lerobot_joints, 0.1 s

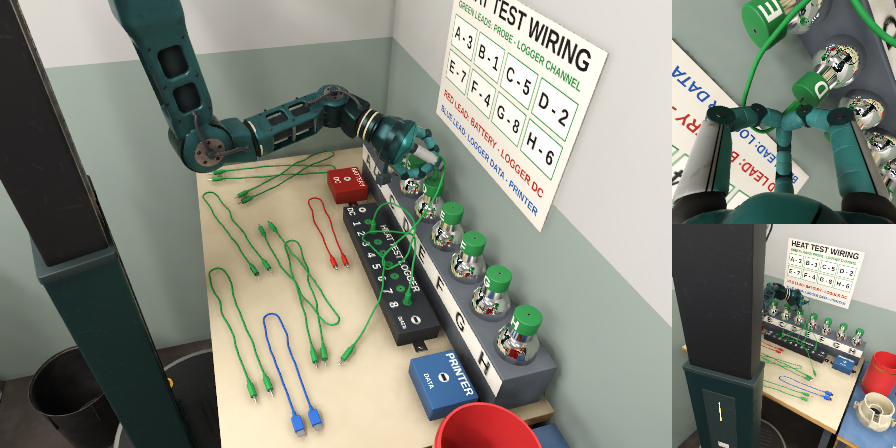R joints -1 1 95 -73 -64 -57, 545 -135 234, 73 -33 -59, 11 92 -37, 0, tips 0 -10 138, 4 3 135, -9 5 138. Torso joints 837. Base. Camera -55 -745 797, 39 65 -65, 86 -51 1
{"j1.pos": -1.2, "j2.pos": 1.0, "j3.pos": 95.3, "j4.pos": -72.5, "j5.pos": -63.6, "j6.pos": -56.8, "grip.pos": 0, "thumb_x.pos": 0.0, "thumb_y.pos": -9.8, "thumb_z.pos": 137.7, "index_x.pos": 4.3, "index_y.pos": 2.5, "index_z.pos": 134.6, "middle_x.pos": -9.1, "middle_y.pos": 5.3, "middle_z.pos": 137.7, "t1.pos": 836.6, "forward.pos": 0.0, "left.pos": 0.0, "turn_left.pos": 0.0}

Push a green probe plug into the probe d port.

{"j1.pos": -1.0, "j2.pos": 1.2, "j3.pos": 95.4, "j4.pos": -72.2, "j5.pos": -63.6, "j6.pos": -57.4, "grip.pos": 12, "thumb_x.pos": 0.0, "thumb_y.pos": 12.1, "thumb_z.pos": 117.6, "index_x.pos": -17.7, "index_y.pos": -10.5, "index_z.pos": 110.6, "middle_x.pos": 16.8, "middle_y.pos": -9.7, "middle_z.pos": 108.7, "t1.pos": 836.3, "forward.pos": 0.1, "left.pos": 0.0, "turn_left.pos": 0.0}
